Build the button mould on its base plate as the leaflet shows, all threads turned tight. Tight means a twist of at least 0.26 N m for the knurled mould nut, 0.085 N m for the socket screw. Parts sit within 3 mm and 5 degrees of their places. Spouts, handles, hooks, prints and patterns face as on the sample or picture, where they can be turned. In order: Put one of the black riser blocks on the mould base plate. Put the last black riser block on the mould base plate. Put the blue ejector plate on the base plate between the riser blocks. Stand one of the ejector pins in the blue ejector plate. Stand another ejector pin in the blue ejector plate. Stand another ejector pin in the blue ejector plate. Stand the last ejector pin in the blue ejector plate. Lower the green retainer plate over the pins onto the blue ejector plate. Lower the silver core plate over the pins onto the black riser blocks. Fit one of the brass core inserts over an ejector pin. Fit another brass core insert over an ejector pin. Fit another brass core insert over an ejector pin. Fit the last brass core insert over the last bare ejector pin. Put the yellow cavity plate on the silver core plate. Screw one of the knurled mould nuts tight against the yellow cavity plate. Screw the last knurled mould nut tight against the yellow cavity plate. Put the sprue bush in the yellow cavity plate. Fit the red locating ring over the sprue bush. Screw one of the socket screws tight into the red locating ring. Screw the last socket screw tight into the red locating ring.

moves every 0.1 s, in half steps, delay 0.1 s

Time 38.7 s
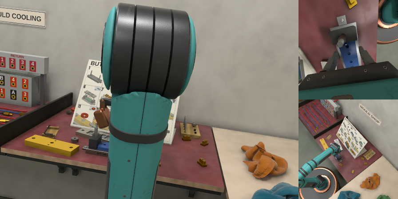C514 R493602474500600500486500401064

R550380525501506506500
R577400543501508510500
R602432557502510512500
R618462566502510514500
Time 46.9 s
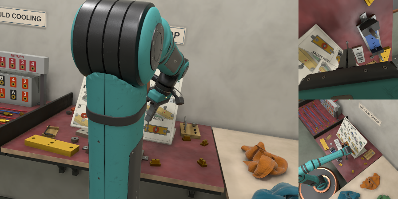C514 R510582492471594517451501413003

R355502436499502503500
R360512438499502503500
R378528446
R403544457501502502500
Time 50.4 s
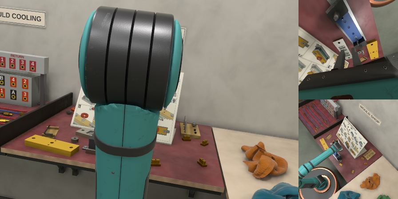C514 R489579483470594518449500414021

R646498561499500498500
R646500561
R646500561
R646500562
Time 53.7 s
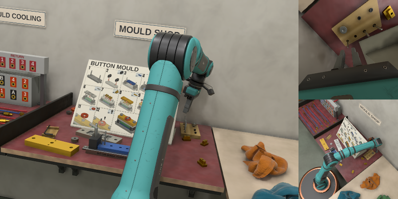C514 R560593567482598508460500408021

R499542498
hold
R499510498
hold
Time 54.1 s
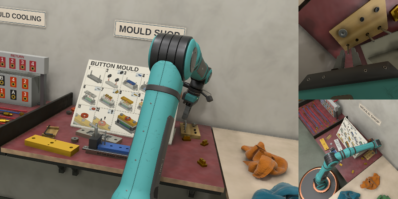C514 R560599567482598508460500408021

hold
hold
R501498497500500500479
hold
hold
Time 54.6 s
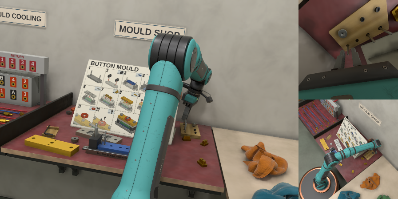C514 R560600567482598508460500408017

hold
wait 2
R499486498
R499476498
R499462498
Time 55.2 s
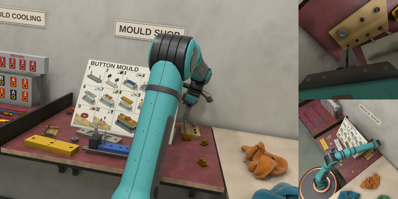C514 R560599567482598508460500408003

R499452498
R500428500
R499400498
R499374498
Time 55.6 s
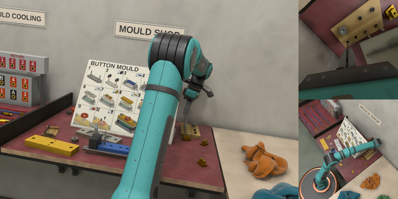C514 R560590567482598508460500408003

R500356496
R499350483
R496354467
R490374432500502500500
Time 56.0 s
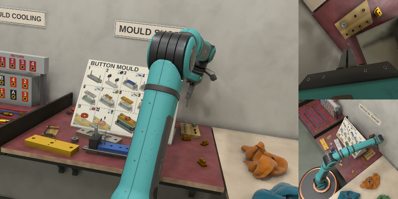C514 R560571566482598508460500408003

R487400401
R484436374500504500500
R481464358500504500500
R477486350500506500500
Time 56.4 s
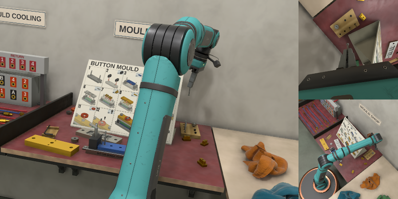C514 R558556549482598509458501409003

R470498349
R460506349498506501500
R450510353
R439516359498506501500
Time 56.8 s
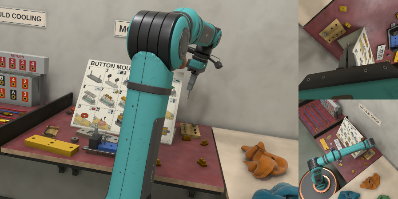C514 R554556529482598509456501410003

R427520364
R413526376500504500500
R403530383500504500500
R393536397500504500500
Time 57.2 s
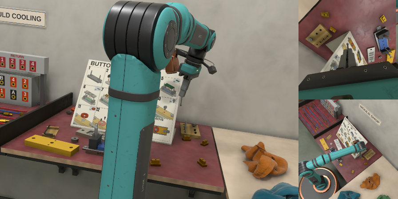C514 R542559509482598509454500411003

R384540407498504501500
R377544418500504500500
R373546428500504500500
R368546433500504500500
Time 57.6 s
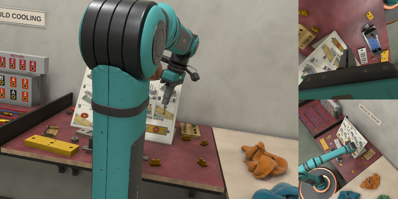C514 R522567494483598510452500412003

R368548438
R366548440499504503500
R365550440
R369556443501504502500
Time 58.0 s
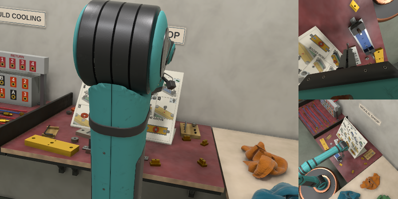C514 R505574485484598510450500413003

R377562446501504502500
R398570455
R421574465
R450566479
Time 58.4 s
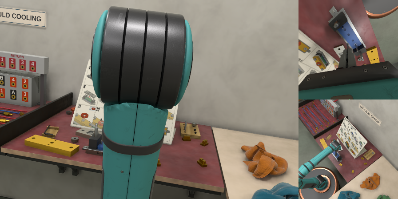C514 R487583478484598510449500414003

R472550489
R487530494
R496514498
hold
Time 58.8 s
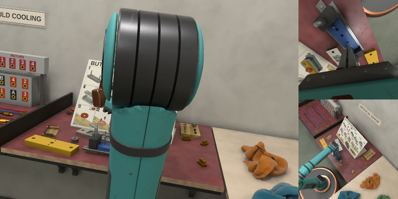C514 R482591476483598510448500414003

hold
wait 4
R499502498
R499508498
R499512498
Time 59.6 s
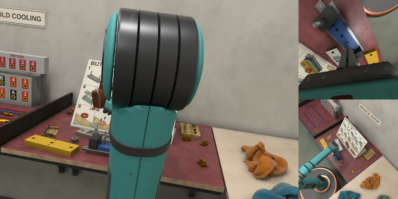C514 R482592476483598510449500414003

R499512498
R499512498
R499510498
R499508498
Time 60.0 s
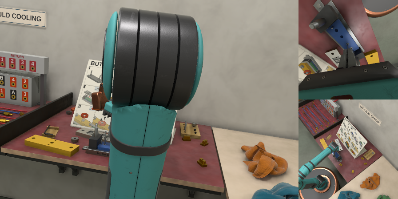C514 R482594476483598510449500414003

hold
hold
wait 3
R499498498500500500518
hold
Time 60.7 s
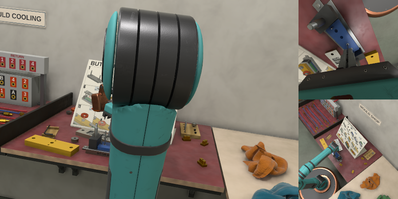C514 R482595476483598510449500414003

hold
hold
R499488498
R499468498
R508442502501500502500
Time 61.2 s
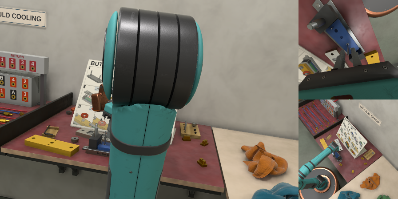C514 R482594476483598510449500414021

R524418509503496505500
R550414521506492510500
R577428536509488515500
R601450546511484519500
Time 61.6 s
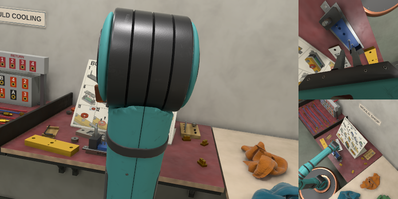C514 R485585477481597511450500414021

R616472552513482523500
R625486556513482525500
R630492558513482525500
R634496559512480525500
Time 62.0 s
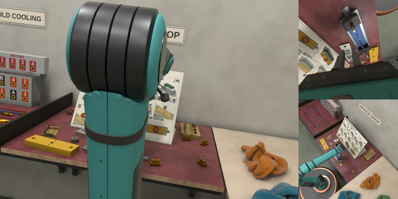C514 R501579485468594514458500409021

R636496560511480526500
R634498564511480528500
R632498568511480528500
R629500574507480527500
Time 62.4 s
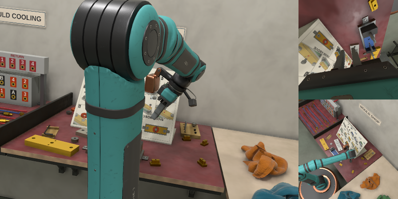C514 R524578495452586516469500405021

R625502582506482525500
R618504591505484524500
R605506603506486521500
R589510615505486519500
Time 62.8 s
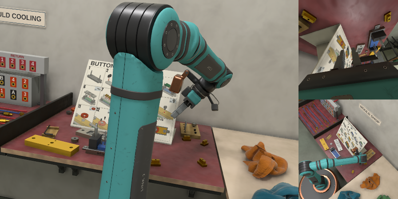C514 R540578507440579514477500403021

R570516626503490516500
R552522630502492512500
R536528622
R525530601503496506500
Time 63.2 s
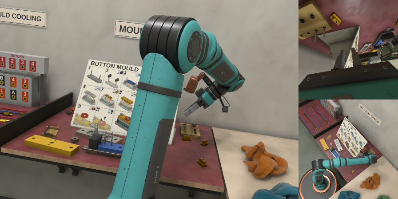C514 R554581527432572511484499401021

R516528572
R511524545
R505516521
hold
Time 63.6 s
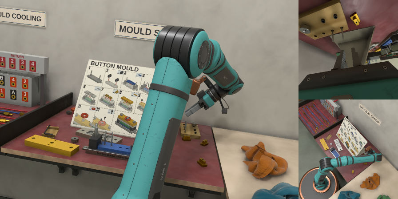C514 R557585538430571510485500401021

hold
hold
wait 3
R498514498
R498532498
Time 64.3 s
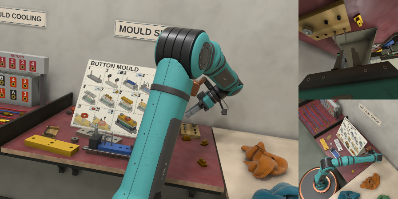C514 R557587540430571511485500401021

R498552498
R498558498
R498554498
R498540498
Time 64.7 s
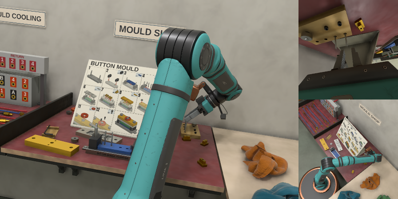C514 R557594540430571511485500401021

R500526498
hold
hold
hold
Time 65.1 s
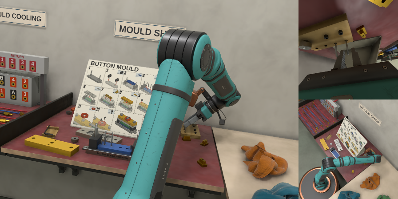C514 R557598540430571511485500401021

hold
R498498498500500500479
hold
hold
hold
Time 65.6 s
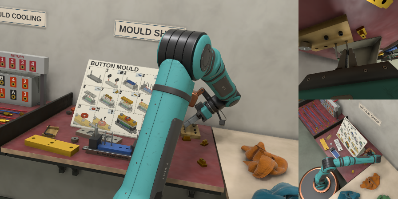C514 R557599540430571511485500401004

hold
hold
R500486500
R500476500
R500464498
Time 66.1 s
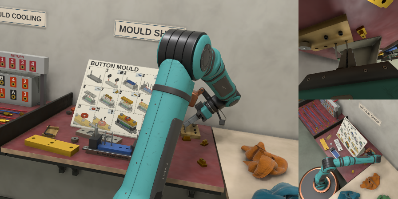C514 R557598540430571511485500401003

R497458494
R495444479
R487430457
R480430424
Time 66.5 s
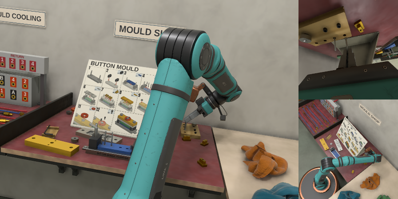C514 R556590538430571511485500401003

R472438395
R461458375
R449472368
R433484371
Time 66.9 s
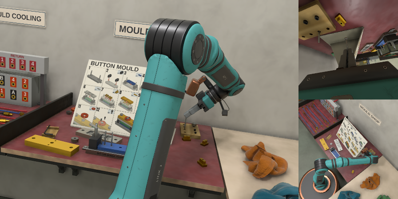C514 R552583523430571511485501401003

R418490379
R404492389
R393494397
R384494407
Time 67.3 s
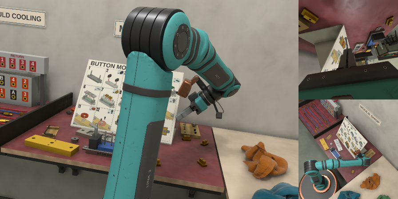C514 R540581505430571511485500401003

R379496413
R374496420
R373498424
R369498427
